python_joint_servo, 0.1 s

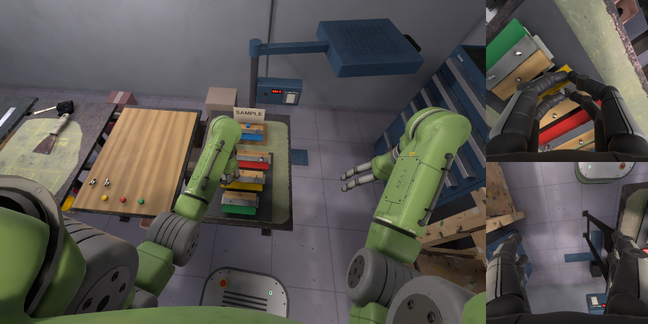R joints 18 -31 96 51 111 158 3, 433 -311 204, 0 0 -100, 0 100 0, 126, tips 18 -74 147, 18 74 147, -18 74 147, -18 -74 147. L joints -10 -16 64 52 47 -133 -65, 465 141 55, -8 6 -99, 55 83 0, 0, tips 18 7 146, 18 -6 145, -18 -11 146, -18 13 147. Torso joints 748. Base. Camera 100 10 780, 52 9 -85, 17 -99 0
right.servo_j([0.311, -0.544, 1.681, 0.896, 1.937, 2.762, 0.056])
right.gripper.move(0.126)
right.move_thumb(0.018, -0.074, 0.147)
right.move_index(0.018, 0.074, 0.147)
right.move_middle(-0.018, 0.074, 0.147)
right.move_ring(-0.018, -0.074, 0.147)
left.servo_j([-0.170, -0.272, 1.111, 0.910, 0.819, -2.329, -1.136])
left.gripper.move(0.000)
left.move_thumb(0.018, 0.007, 0.146)
left.move_index(0.018, -0.006, 0.145)
left.move_middle(-0.018, -0.011, 0.146)
left.move_ring(-0.018, 0.013, 0.147)
torso.move(0.748)
base.move(0.000, 0.000, 0.000)

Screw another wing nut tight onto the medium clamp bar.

right.servo_j([0.310, -0.545, 1.683, 0.895, 1.936, 2.763, 0.056])
left.servo_j([-0.172, -0.273, 1.106, 0.910, 0.815, -2.329, -1.145])
left.move_thumb(0.018, 0.006, 0.145)
left.move_index(0.018, -0.003, 0.144)
left.move_middle(-0.018, -0.007, 0.144)
left.move_ring(-0.018, 0.008, 0.144)
